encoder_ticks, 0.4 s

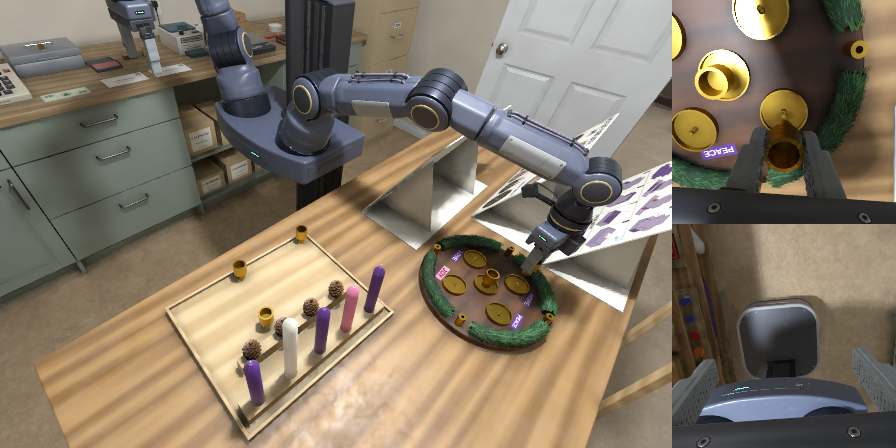R joints -39 16 -3 93 -15 83 40, 372 -57 336, 0 0 -100, 0 -100 0, 110. L joints 90 52 -27 30 26 81 153, -4 826 105, 0 0 -100, -97 25 0, 28. Torso joints 583. Base. Camera 667 812 643, -55 -46 -69, -70 71 9
1604,2232,2014,3111,1874,2990,2499,110,3068,2640,1746,2385,2339,2971,3788,28,583,0,0,2048

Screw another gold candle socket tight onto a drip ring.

1604,2232,2014,3111,1873,2991,2499,110,3067,2644,1746,2390,2340,2962,3787,0,582,0,0,2048
